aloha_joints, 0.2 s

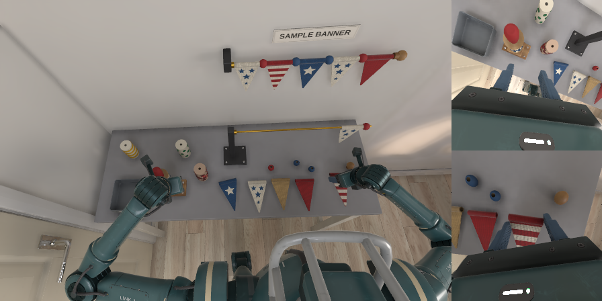R joints 35 58 -37 123 -122 90 31, 435 -258 67, 33 9 -94, 30 -95 1, 67. L joints 49 82 -20 130 -92 104 53, 365 363 243, 35 7 -94, 19 -98 0, 52. Torso joints 404. Base. Camera 136 146 990, 42 4 -91, -2 -100 -5
[0.862, 1.435, -0.346, 2.265, -1.607, 1.817, 0.922, 0.47, 0.612, 1.006, -0.637, 2.153, -2.126, 1.567, 0.533, 0.60, 0.404, 0.000, 0.000, 0.000]

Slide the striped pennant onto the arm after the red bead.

[0.862, 1.434, -0.346, 2.265, -1.608, 1.818, 0.923, 0.47, 0.624, 1.116, -0.542, 2.197, -2.042, 1.530, 0.479, 0.58, 0.404, 0.000, 0.000, 0.000]
